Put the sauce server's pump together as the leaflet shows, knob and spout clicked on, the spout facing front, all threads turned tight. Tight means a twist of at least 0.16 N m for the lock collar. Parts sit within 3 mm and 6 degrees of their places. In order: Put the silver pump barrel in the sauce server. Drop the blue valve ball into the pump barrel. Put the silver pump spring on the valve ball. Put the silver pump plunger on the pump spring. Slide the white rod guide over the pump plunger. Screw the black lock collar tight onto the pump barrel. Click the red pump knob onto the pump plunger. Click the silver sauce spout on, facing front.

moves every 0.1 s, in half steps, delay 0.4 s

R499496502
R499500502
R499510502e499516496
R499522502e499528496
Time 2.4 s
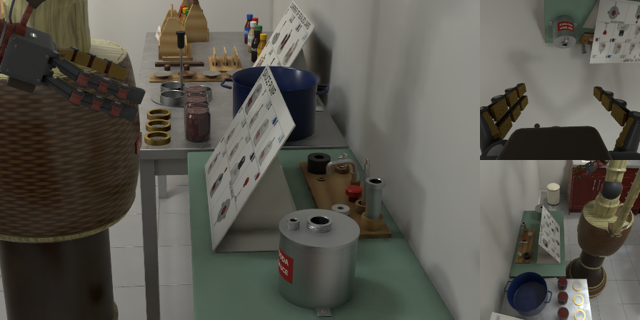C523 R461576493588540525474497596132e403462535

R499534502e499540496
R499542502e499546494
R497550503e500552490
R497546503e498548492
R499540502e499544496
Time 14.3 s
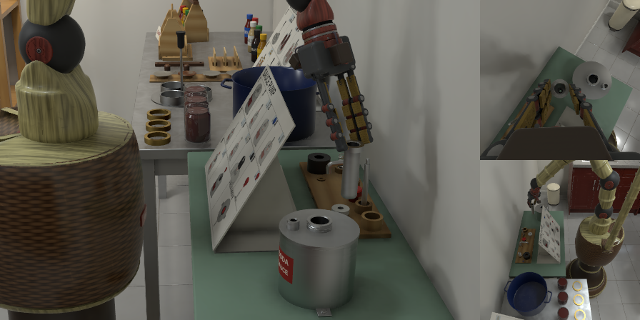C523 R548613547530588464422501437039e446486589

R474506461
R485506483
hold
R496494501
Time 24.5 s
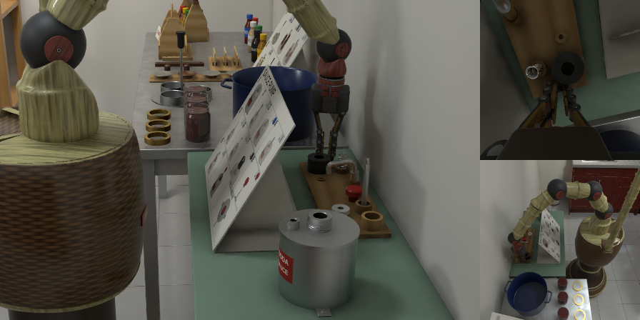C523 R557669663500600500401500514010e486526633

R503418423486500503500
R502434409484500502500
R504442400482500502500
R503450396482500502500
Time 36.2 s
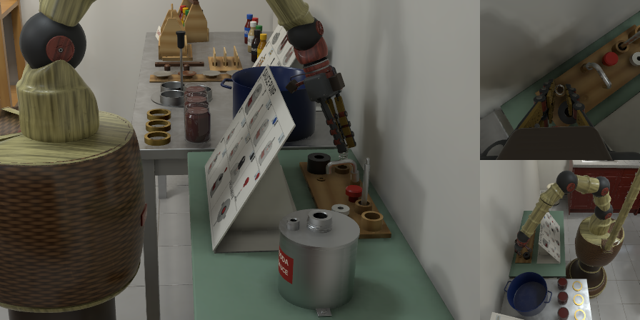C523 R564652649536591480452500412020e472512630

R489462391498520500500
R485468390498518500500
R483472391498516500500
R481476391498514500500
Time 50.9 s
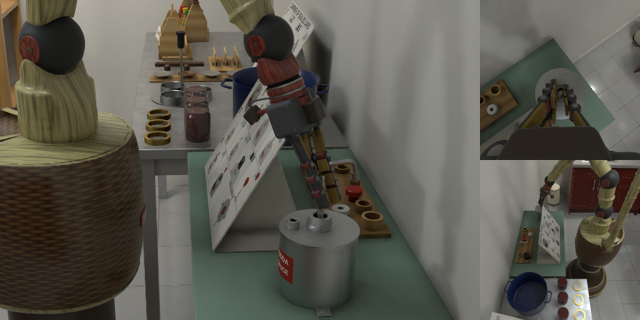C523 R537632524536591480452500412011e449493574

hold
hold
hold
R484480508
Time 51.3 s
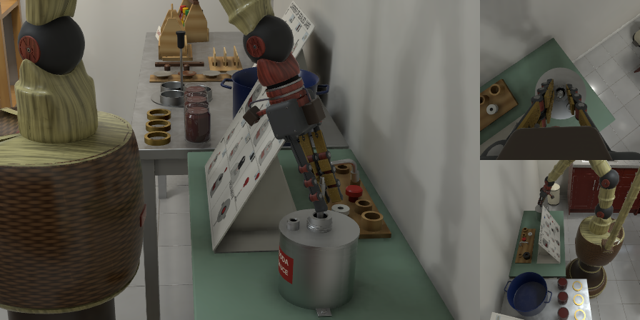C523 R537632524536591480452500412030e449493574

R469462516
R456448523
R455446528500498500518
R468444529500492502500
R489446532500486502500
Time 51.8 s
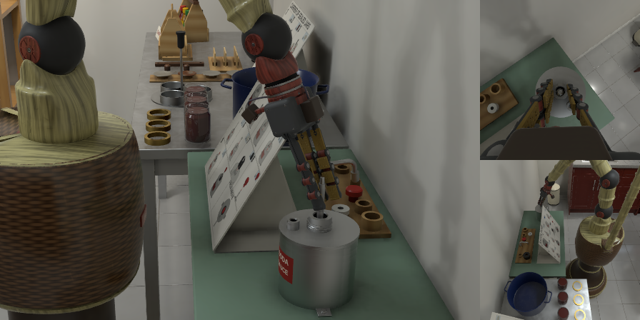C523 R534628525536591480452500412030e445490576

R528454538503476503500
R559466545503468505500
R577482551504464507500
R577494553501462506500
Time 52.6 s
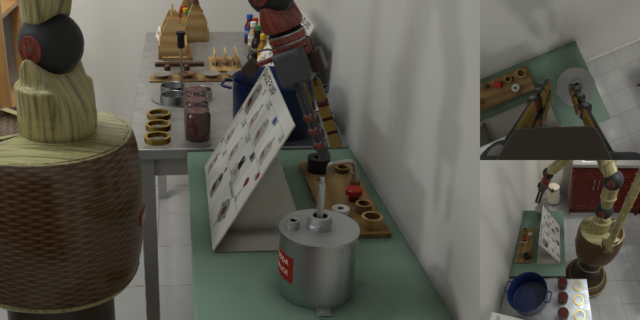C523 R542613541536593492479500402047e441486582

R541528558501460504500
R533532560501460506500
R525536560501462506500
R519540561499462504500
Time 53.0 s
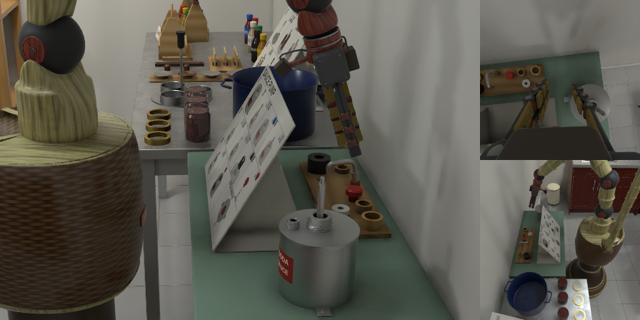C523 R554617553532595502508499400048e452490582

R511544561499462504500
R505546561497460505500
R500552558497460505500
R494556557497462505500
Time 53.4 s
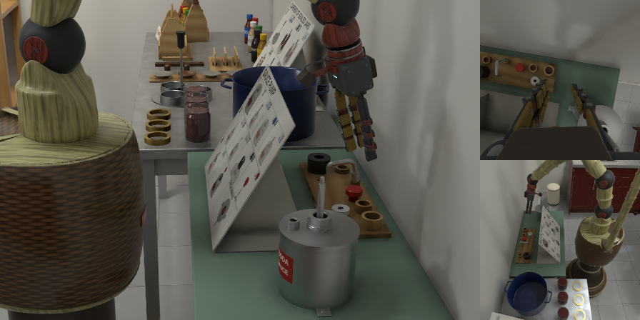C523 R560625565525596510535500406048e462496582

R487564555499462502500
R482568552497462503500
R476578545497462503500
R475580541497466503500
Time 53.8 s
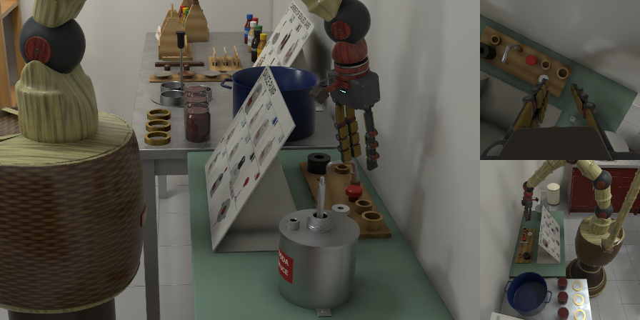C523 R561637578517598513560500420048e470502585

R480570528499474502500
R489550515498482500500
R495524503
R496506499
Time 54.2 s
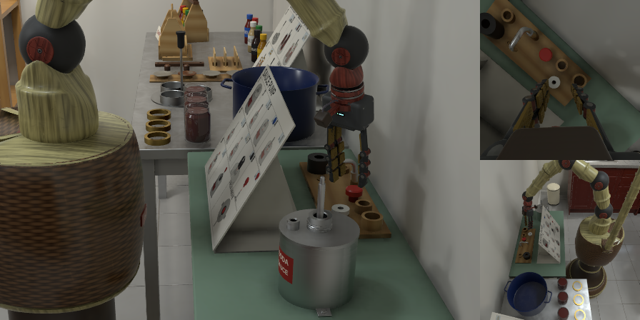C523 R557653588511598514579500439048e477509588

hold
hold
hold
hold
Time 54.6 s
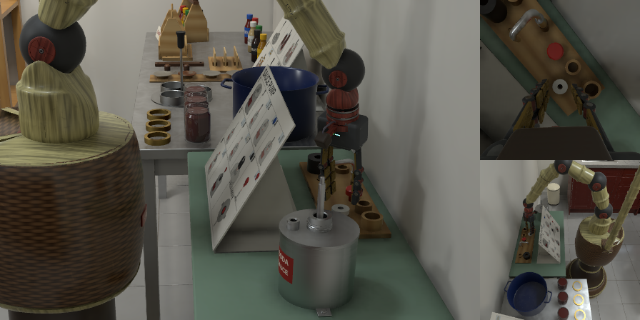C523 R556660590509599514584500445048e481513589

R500496498
R499496496
hold
hold
hold
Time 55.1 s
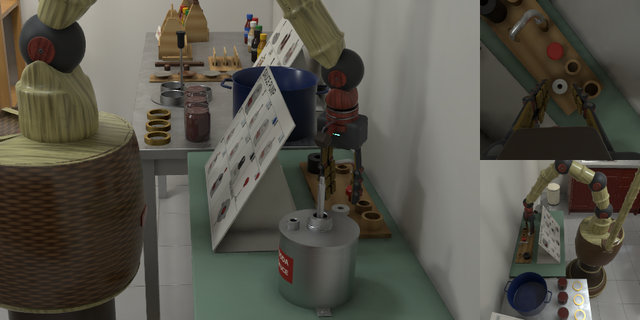C523 R556660590509599514584500445048e481513589

R498514499
R496528499500498500500
R496534501
R498528500
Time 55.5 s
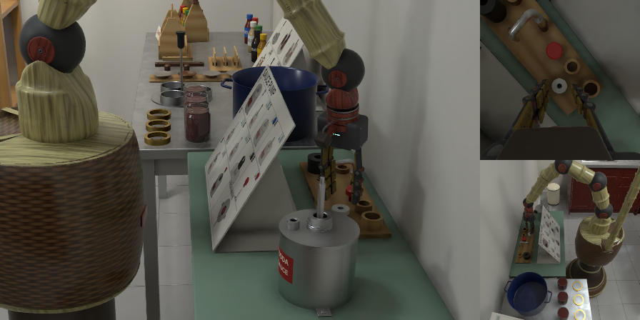C523 R556660589509599514584500445048e481513589

hold
R496502499
hold
R498498499500500500483
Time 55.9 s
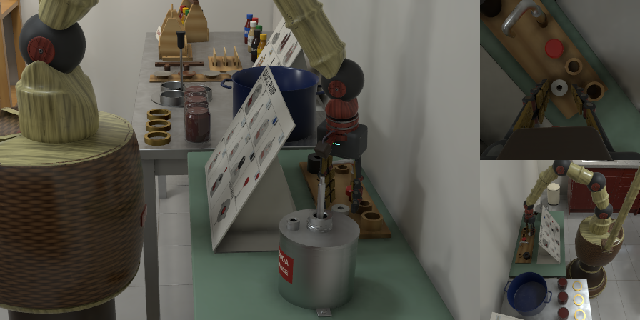C523 R556667590509599514584500446048e484517588

hold
hold
hold
R498496500
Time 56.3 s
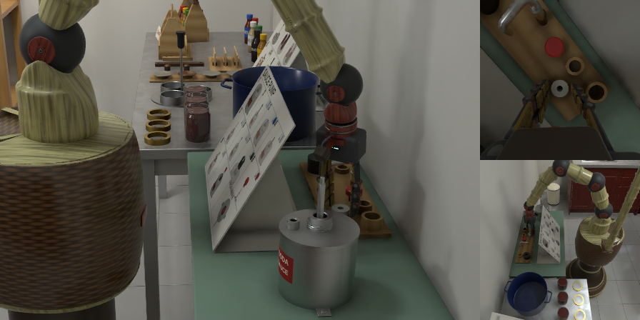C523 R556668590509599514584500446048e484518588

hold
hold
hold
hold
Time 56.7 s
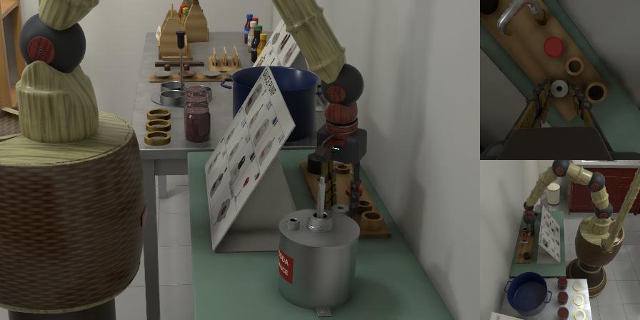C523 R556668590509599514584500446036e484518588

hold
R500474498502504500500
R501448496502510500500
R509418485500520500500
R514408474498530500500
R519406462500536500500
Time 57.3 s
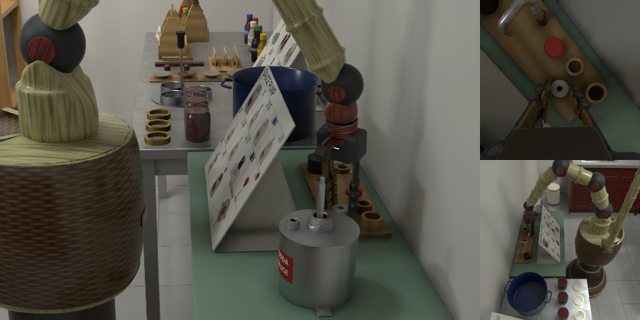C523 R556668590509599514584500446035e483517588

R516416455500538502500
R510424450500540502500
R504430450500540500500
R497434447498540500500
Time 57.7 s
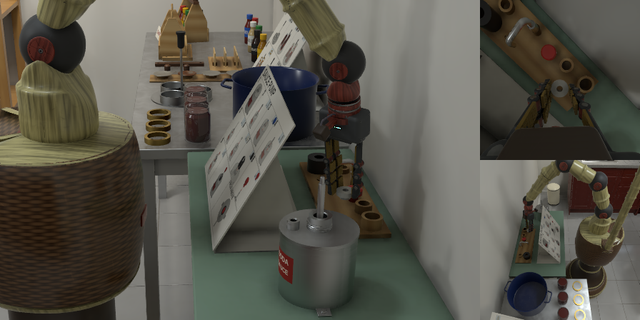C523 R558651586512598513574500432035e476507588

R491440447498540500500
R488442445498538500500
R484448444500538500500
R482450443500540500500
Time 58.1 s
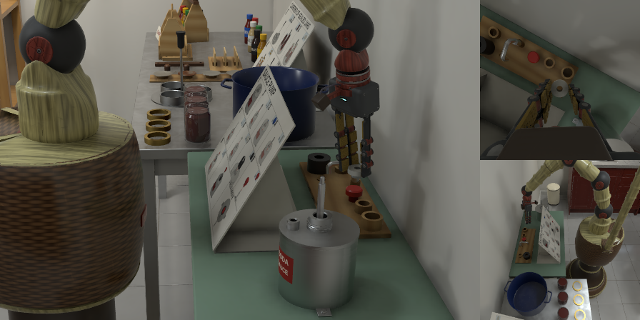C523 R560636576515598510552501414035e469501585

R479454441500540500500
R475456440498540500500
R470460437499540502500
R467462436499540502500
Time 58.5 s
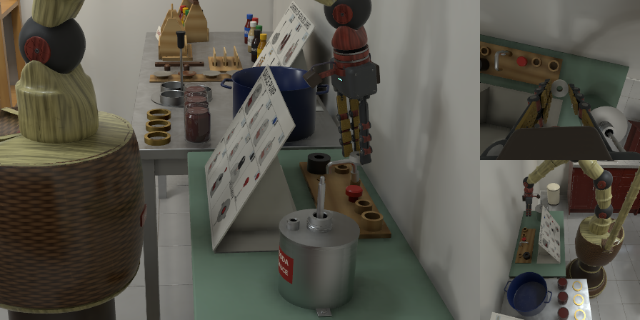C523 R558625564517598505526501403035e462496583

R465466435500538500500
R460470432500538500500
R455472427498540500500
R450478422499538502500
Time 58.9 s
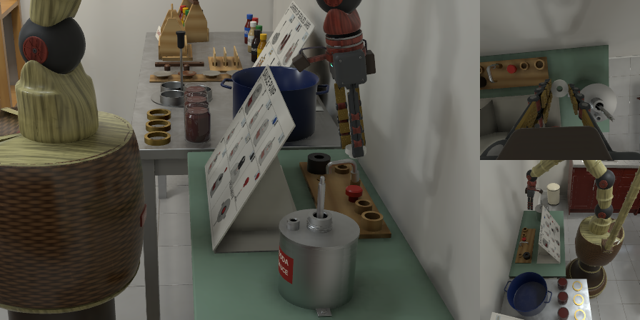C523 R552617551518598500496500400035e456492581

R448488422499536502500
R455500437498528500500
R468510456498518500500
R483508480498508500500
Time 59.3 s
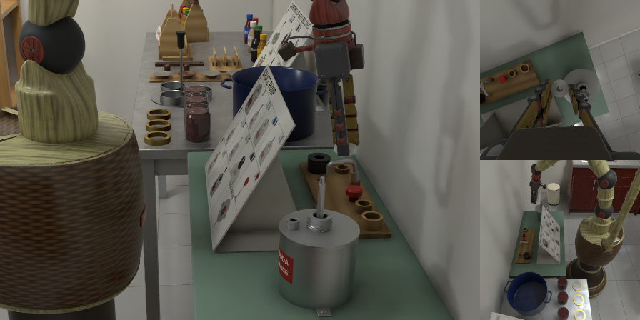C523 R544611536517598495468501405035e449489578

hold
hold
hold
hold
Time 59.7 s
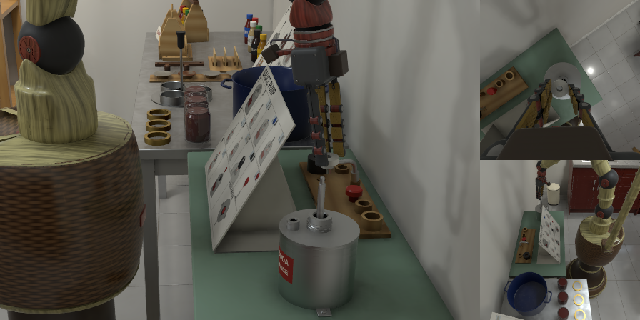C523 R536612524516598492452501412035e447489575

hold
hold
R497496505
hold
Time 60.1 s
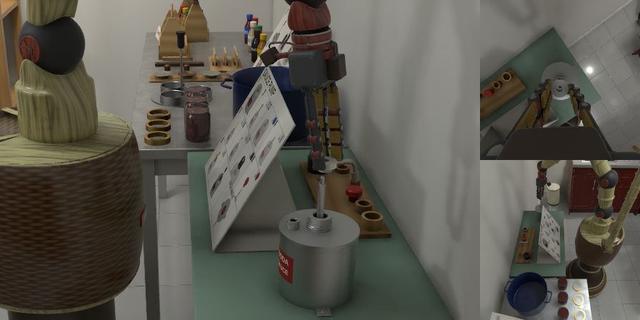C523 R536612524516598492452500412035e447489575

hold
hold
hold
R494502501502500500500
R492508500
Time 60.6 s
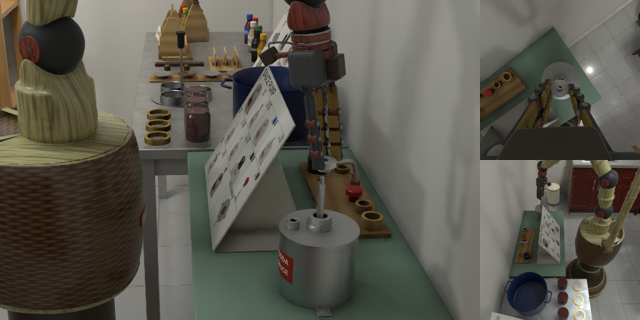C523 R536612525516598492452500412035e447489575

R492516500
R496520501
R499530502
R499540502
R499550502
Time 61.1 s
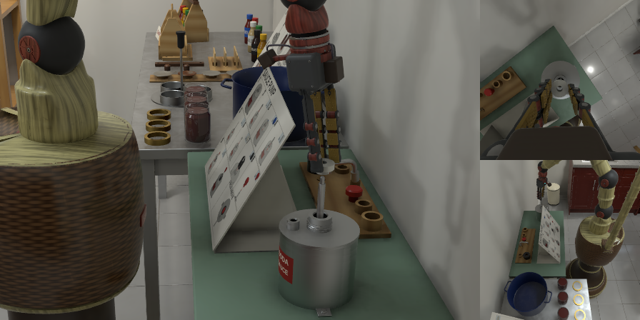C523 R535614524516599493452501412035e448490574

R500554502
R499554502
R498546500
R498532500
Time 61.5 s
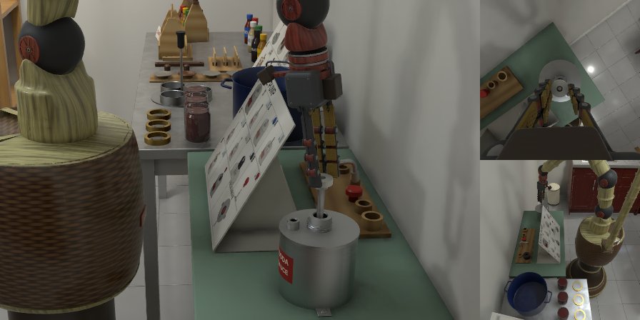C523 R535623524515599493452501412035e451493572

R499520502500500498514
R499508502
hold
R498496500500500500500
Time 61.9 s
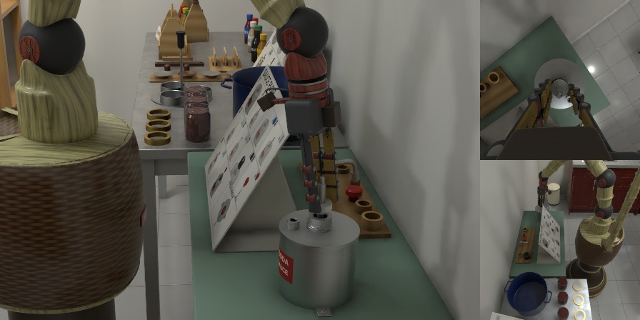C523 R535634524515599493452501412035e456497570

hold
hold
hold
hold
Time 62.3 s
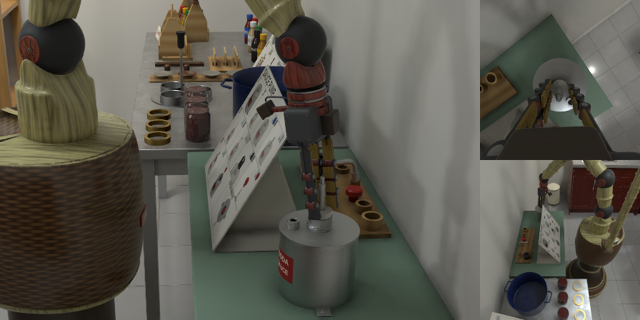C523 R535635524516598493452501412038e456497569

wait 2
R482480511
R468464518500500500516
R459446525500498500500
R460442529500496500500
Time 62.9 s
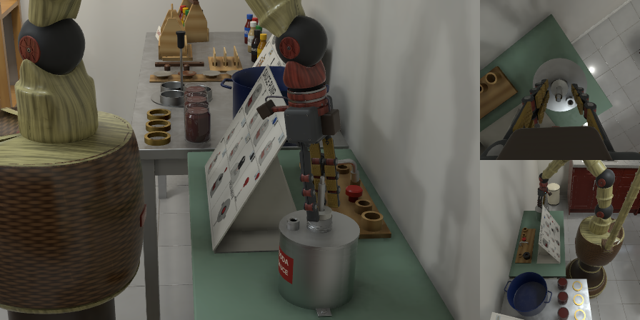C523 R535635524516598493452501412050e456497569

R482434535500492502500
R509432543501486504500
R541438558501480504500
R560450574501476504500
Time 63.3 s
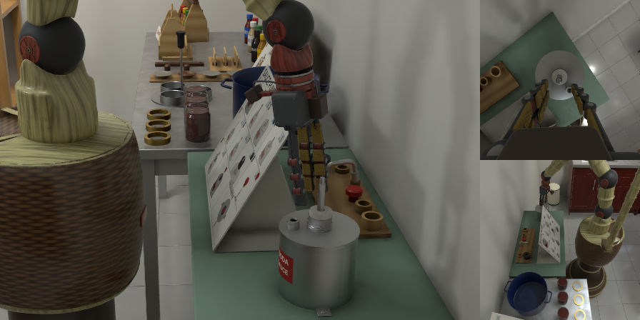C523 R528626528517598493454501411053e447491575

R564468589503472503500
R559484597503470503500
R548502601503468503500
R541514605501468504500
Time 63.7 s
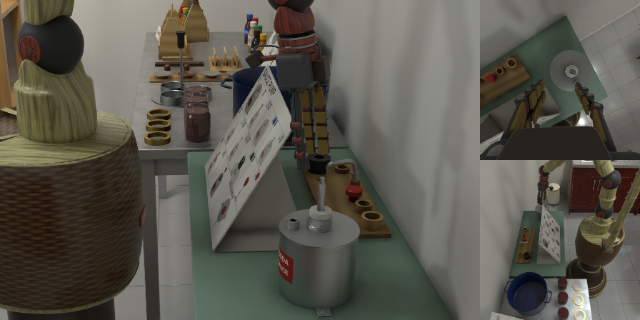C523 R535614540515599495465500406066e445488580

R529524608501466504500
R523528610503464503500
R515534608503464503500
R510538607501464504500
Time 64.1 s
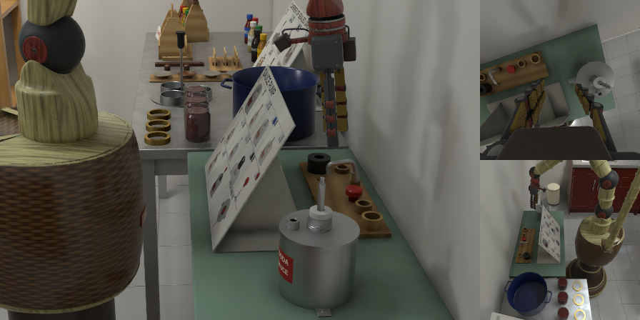C523 R546614560512599498487500401066e452489586

R504542606501464504500
R502544607501464504500
R500544605501464504500
R497546604501464504500
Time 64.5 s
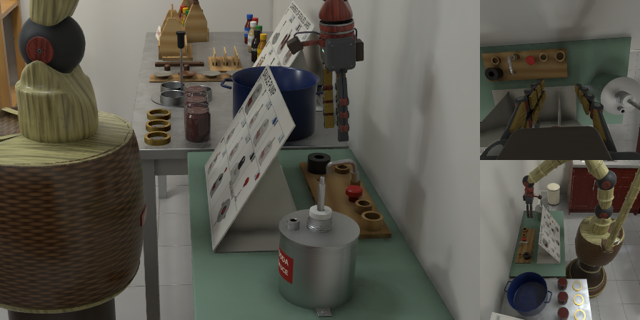C523 R550621583509600501512500401066e458492592

R495546602501464504500
R492548601501466504500
R492548601500468502500
R494548600500468502500
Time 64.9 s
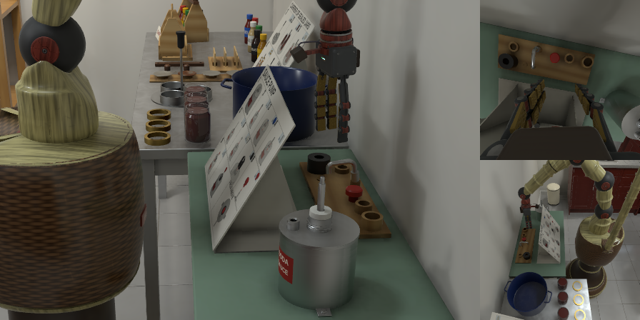C523 R551631605505600502537500407066e465497601

R494548600499470502500
R496550598499472502500
R499552593500474502500
R501554584500478500500
